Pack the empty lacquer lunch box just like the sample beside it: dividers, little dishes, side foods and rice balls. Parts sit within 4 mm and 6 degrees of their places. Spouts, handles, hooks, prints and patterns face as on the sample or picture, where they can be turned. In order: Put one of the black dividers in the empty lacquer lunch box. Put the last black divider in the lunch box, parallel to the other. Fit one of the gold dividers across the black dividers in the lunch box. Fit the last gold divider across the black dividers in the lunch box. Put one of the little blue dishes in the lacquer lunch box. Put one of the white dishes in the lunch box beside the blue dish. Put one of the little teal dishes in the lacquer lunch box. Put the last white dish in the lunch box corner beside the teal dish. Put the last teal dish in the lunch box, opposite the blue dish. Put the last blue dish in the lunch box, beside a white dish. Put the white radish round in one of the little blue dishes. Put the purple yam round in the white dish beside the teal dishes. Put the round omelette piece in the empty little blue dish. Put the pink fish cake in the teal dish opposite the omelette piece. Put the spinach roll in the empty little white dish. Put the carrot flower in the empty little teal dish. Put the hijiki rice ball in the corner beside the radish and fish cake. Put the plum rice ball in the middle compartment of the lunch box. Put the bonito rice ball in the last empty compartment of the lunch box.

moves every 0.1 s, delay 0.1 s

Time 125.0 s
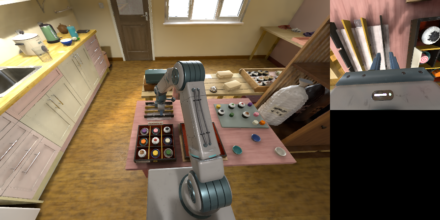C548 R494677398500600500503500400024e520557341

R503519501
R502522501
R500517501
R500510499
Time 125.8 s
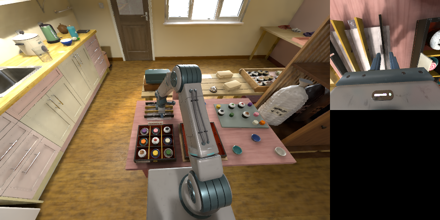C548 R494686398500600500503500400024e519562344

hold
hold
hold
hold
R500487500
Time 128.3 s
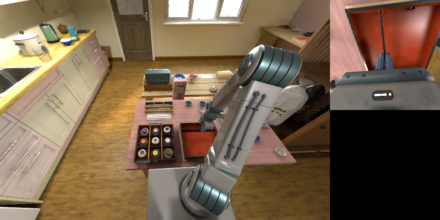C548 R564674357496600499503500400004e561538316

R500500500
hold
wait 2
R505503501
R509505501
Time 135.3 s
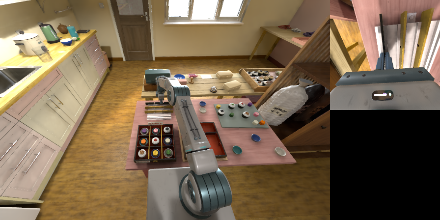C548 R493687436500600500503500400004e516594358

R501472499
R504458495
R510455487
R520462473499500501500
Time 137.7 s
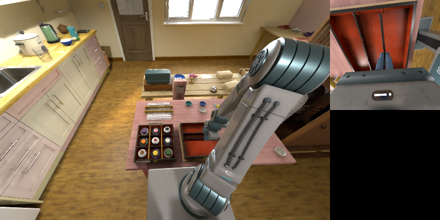C548 R565672336495600500503500400004e561532306

hold
R500500500
hold
hold
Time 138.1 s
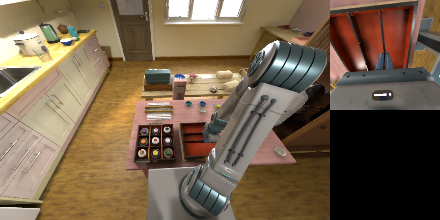C548 R565674336495600499503500400004e561533307

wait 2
R505503501
R508506501
R508507501
R506506500
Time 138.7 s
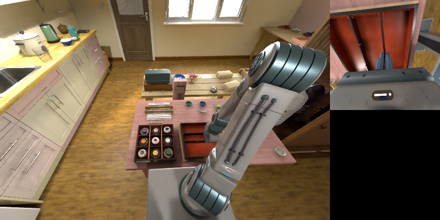C548 R567676336495600499503500400004e563534309

R504506500
R503506500
R502508500
R501509500
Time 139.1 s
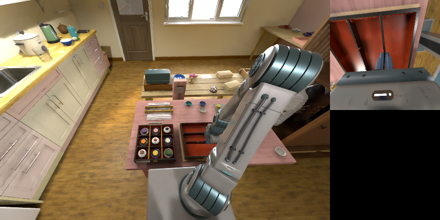C548 R569679336495600499503500400004e566536311

R501510500500500498500
R500511500
R500511501500500497500
R501510500500501497500
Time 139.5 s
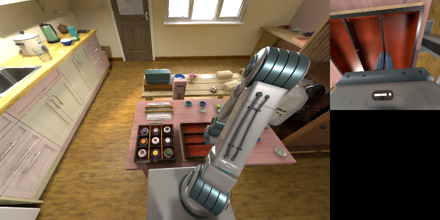C548 R569683336497600499503499400004e564539317

R501508500
R500506500500500499500
R500504500
hold
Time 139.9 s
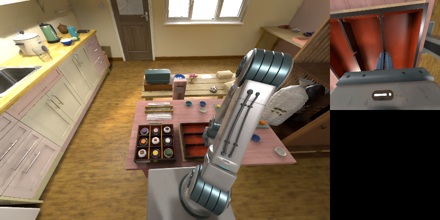C548 R568686336500600499503499400004e562541320

hold
R500503500500500500513
hold
hold
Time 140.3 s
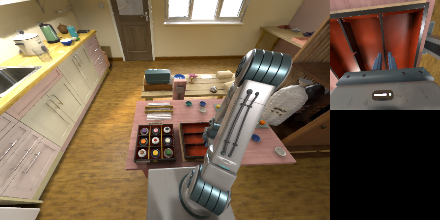C548 R568686336500600500503500400017e563541320

hold
hold
hold
R500486500
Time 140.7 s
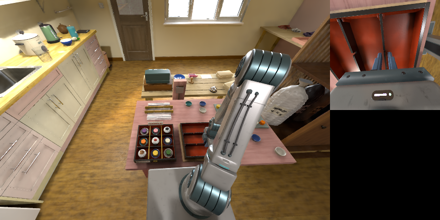C548 R568686336500600500503500400017e562541321

R498472502500500500508
R489463510
R478463521
R466474534
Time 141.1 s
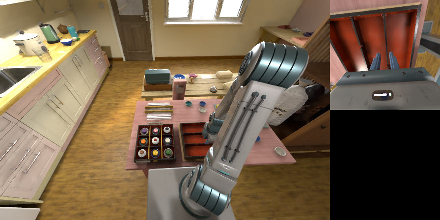C548 R564673341500600500503500400025e555532310

R457487542
R453497545e471507521
R453500546
R453500545
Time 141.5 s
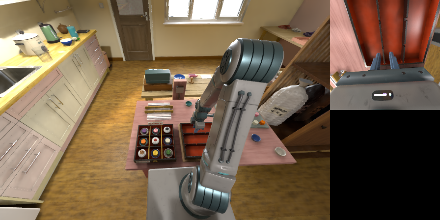C548 R545669359500600499503499400025e544534316

R454500545
R454500545
R453500545
R453501545
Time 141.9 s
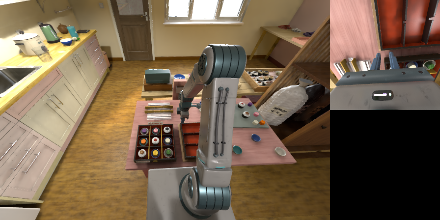C548 R526669379500600499503499400025e534541326

R453501545
R454500545
R454501545
R455505544
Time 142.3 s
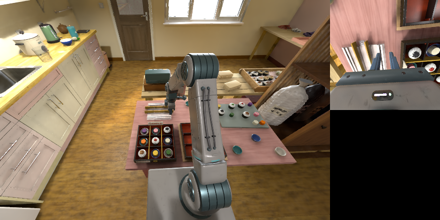C548 R506670398500600499502499400025e524551337

R459511539
R472518527
R486521514
R496514506
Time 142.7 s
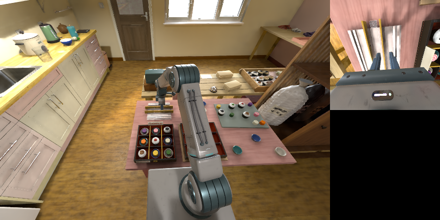C548 R494676410501600499503499400025e517564345

hold
hold
hold
hold
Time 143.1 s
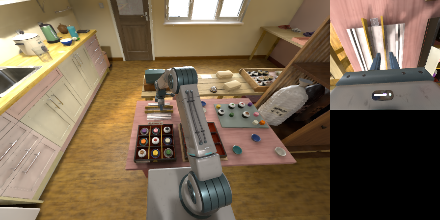C548 R494678411500600500503500400025e516565346

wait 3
R500510499
R501520499
R501522499
R500517500e496509504
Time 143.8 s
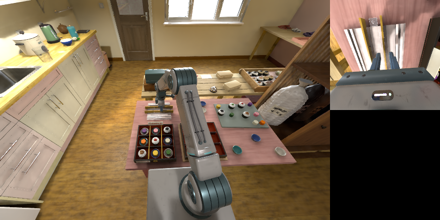C548 R494683411500600499503499400025e516568347

R500510499e496506503
R500503500500499500500e498502501
hold
hold
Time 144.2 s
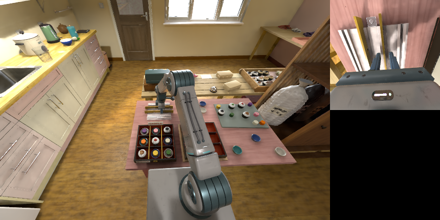C548 R494687411500600499503499400025e515570348

hold
R500500500500500500476
hold
hold
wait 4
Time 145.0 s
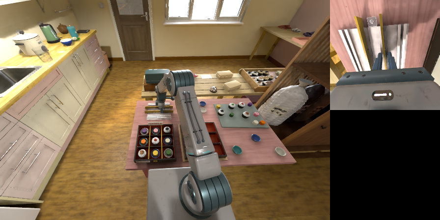C548 R494687411500600499503499400004e515570348

hold
hold
hold
R500486499
R501470498
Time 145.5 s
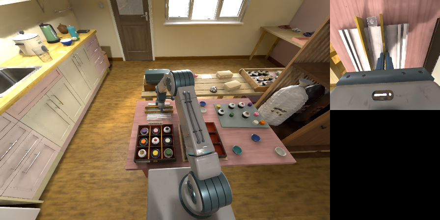C548 R494685410500600499503499400004e515568347

R506455492500503501500
R514452484500507501500
R527463470500517501500
R538479457499528500500
